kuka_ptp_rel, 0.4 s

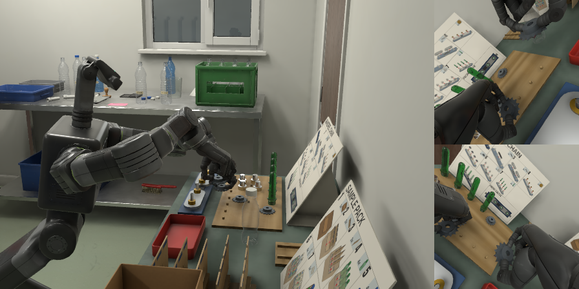R joints 131 50 -100 121 -102 84 -102, 485 -184 986, 1 0 -100, 99 -12 1, 14, tips 17 26 107, 18 66 108, 6 45 63, -10 42 56, -22 42 51. L joints 84 18 -62 102 55 -86 37, 520 -35 904, 0 0 -100, -81 59 -1, 13, tips 18 -27 107, 18 -65 108, 7 -44 65, -9 -40 58, -21 -40 53. Torso joints 178. Base. Camera 310 -1473 1475, 13 95 -27, 99 -13 1

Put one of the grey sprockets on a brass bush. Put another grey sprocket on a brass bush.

R: PTP_REL {A1 -1.23, A2 -12.29, A3 -0.80, A4 5.76, A5 1.14, A6 10.29, A7 29.17}
R: GRIP(0.4)
R: SET_ring({ring_x 0.4, ring_y 1.1, ring_z -1.1})
L: PTP_REL {A1 -0.36, A2 13.05, A3 6.22, A4 11.73, A5 8.94, A6 -2.93, A7 -2.11}
L: GRIP(0.0)
L: SET_middle({middle_x 0.0, middle_y -0.1, middle_z -2.5})
L: SET_ring({ring_x -0.8, ring_y -1.8, ring_z -1.7})
L: SET_little({little_x -0.2, little_y -0.5, little_z -1.4})
